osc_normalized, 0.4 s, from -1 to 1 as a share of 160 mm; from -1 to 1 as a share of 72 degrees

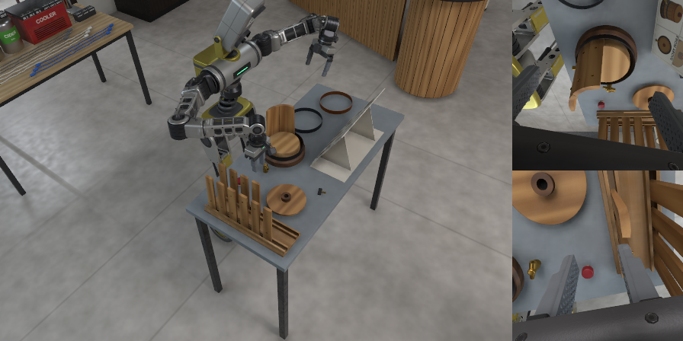R 442 -307 272, 0 -5 -100, 6 -100 5, 41. L 336 263 382, -11 -33 -94, 95 -31 0, 110. Base. Camera 1235 -1187 1499, -46 51 -73, 77 63 -6

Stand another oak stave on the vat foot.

[0.060, -0.192, -0.165, -0.008, 0.004, -0.010, 0.26, 0.000, 0.000, 0.000, 0.000, 0.000, 0.000, -1.00, 0.000, 0.000, 0.000]
